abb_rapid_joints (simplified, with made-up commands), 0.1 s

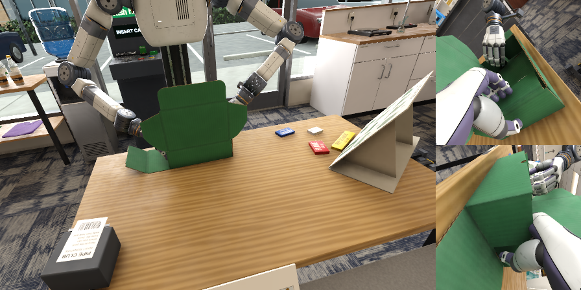R joints -8 42 -41 99 -78 13 54, 387 -133 25, 64 17 -75, 1 97 23, 0, tips 15 38 125, 22 49 125, 4 53 125, -13 55 122, -27 59 109. L joints 31 51 -74 104 90 -34 -65, 364 101 76, 6 -19 -98, 3 98 -18, 47, tips 14 -16 124, 21 -78 125, 4 -79 126, -12 -78 122, -28 -80 109. Torso joints 866. Base. Camera 1178 -124 528, -83 20 -53, 28 96 -7
T_ROB_R: MoveAbsJ [-7.7,42.3,-40.9,98.9,-77.6,13.2,54.4], v10, fine, tool0;
T_ROB_R: g_MoveTo 0.0;
T_ROB_R: Set_thumb [14.8,38.4,124.6];
T_ROB_R: Set_index [21.5,49.5,125.3];
T_ROB_R: Set_middle [4.3,52.7,124.9];
T_ROB_R: Set_ring [-12.8,54.5,121.5];
T_ROB_R: Set_little [-27.5,58.8,109.0];
T_ROB_L: MoveAbsJ [31.5,50.8,-74.2,104.1,89.8,-34.4,-65.2], v10, fine, tool0;
T_ROB_L: g_MoveTo 47.3;
T_ROB_L: Set_thumb [14.5,-16.2,124.5];
T_ROB_L: Set_index [21.0,-77.8,125.5];
T_ROB_L: Set_middle [3.8,-79.1,125.5];
T_ROB_L: Set_ring [-12.4,-77.9,121.7];
T_ROB_L: Set_little [-27.9,-80.5,109.5];
Set_torso [866.0];
Set_base [0.0,0.0,0.0];

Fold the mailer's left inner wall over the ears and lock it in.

T_ROB_R: MoveAbsJ [-8.2,41.8,-40.0,98.5,-76.6,14.0,53.1], v40, fine, tool0;
T_ROB_R: Set_thumb [20.0,69.8,109.6];
T_ROB_R: Set_index [18.9,29.8,115.2];
T_ROB_R: Set_middle [4.0,47.9,122.3];
T_ROB_R: Set_ring [-11.8,48.7,119.0];
T_ROB_R: Set_little [-28.0,57.6,109.3];
T_ROB_L: MoveAbsJ [34.4,48.8,-77.4,105.5,75.5,-37.6,-50.9], v150, fine, tool0;
T_ROB_L: g_MoveTo 39.2;
T_ROB_L: Set_thumb [15.5,-23.2,123.5];
T_ROB_L: Set_index [21.0,-74.3,124.5];
T_ROB_L: Set_middle [4.1,-77.1,124.6];
T_ROB_L: Set_ring [-12.4,-73.0,121.7];
T_ROB_L: Set_little [-27.9,-75.0,109.5];
Set_base [0.0,-0.1,0.0];
